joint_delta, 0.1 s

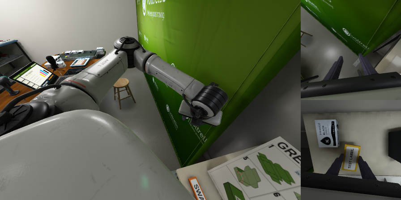R joints 87 33 -103 52 99 -76 55, 604 -314 866, 0 4 -100, -61 -79 -3, 54. L joints 99 33 -103 120 -114 89 -69, 471 147 967, 44 18 -88, 37 -93 0, 60. Torso joints 388. Base. Head 48 42. Camera 126 62 1363, 50 55 -67, 74 -67 0

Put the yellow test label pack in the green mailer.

R537526522495606460514489 L502500502500503502499500 T498 B500500500
